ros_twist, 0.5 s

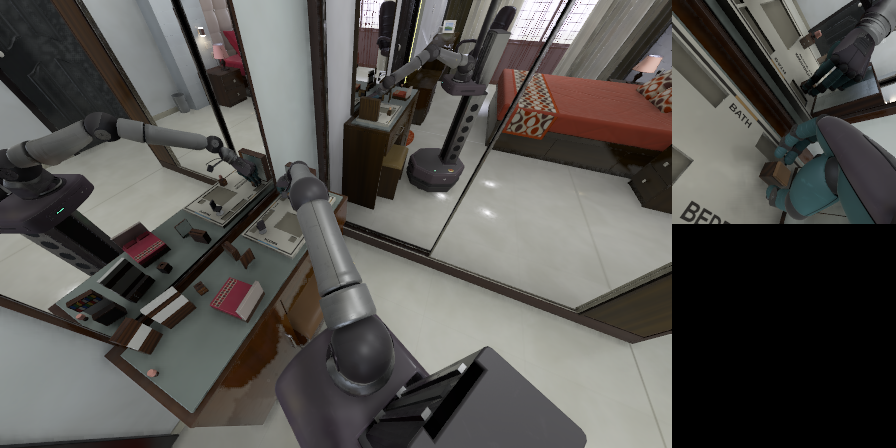R 802 -224 56, 15 -27 -95, 88 47 1, 32, tips 14 23 124, 24 70 125, 6 70 125, -10 42 59, -22 41 53. Base. Head -38 48. Camera 6 105 774, 53 -41 -75, -61 -79 0

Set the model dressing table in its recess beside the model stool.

twist: {linear: {x: -0.042, y: 0.099, z: 0.066}, angular: {x: -0.01, y: -0.01, z: 0.41}}
gripper: {position: 0.043}
thumb: {thumb_x: -0.001, thumb_y: -0.010, thumb_z: 0.000}
index: {index_x: 0.000, index_y: 0.009, index_z: 0.000}
middle: {middle_x: 0.000, middle_y: 0.008, middle_z: 0.000}
ring: {ring_x: 0.000, ring_y: 0.000, ring_z: 0.003}
little: {little_x: 0.001, little_y: -0.003, little_z: 0.009}
cmd_vel: {linear: {x: 0.000, y: 0.000}, angular: {z: 0.000}}
head: {pan: 0.00, tilt: 0.00}
